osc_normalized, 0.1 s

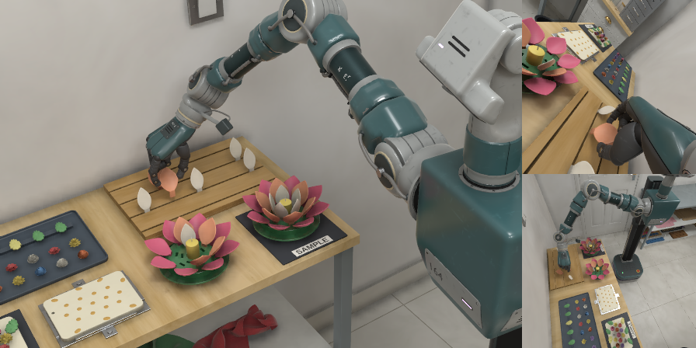R 330 -690 73, 6 -15 -99, 99 15 3, 24, tips 15 20 124, 15 72 125, 6 45 65, -10 41 58, -22 41 52. Base. Camera 659 681 1035, -30 -76 -57, -91 40 -5

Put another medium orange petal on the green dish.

[-0.001, -0.001, 0.053, 0.000, 0.000, 0.000, 0.82, 0.000, 0.000, 0.000, 0.000, 0.000, 0.000, 0.000, 0.000, 0.000, 0.000, 0.000, 0.000, 0.000, 0.000, 0.000, 0.000, 0.000, 0.000]
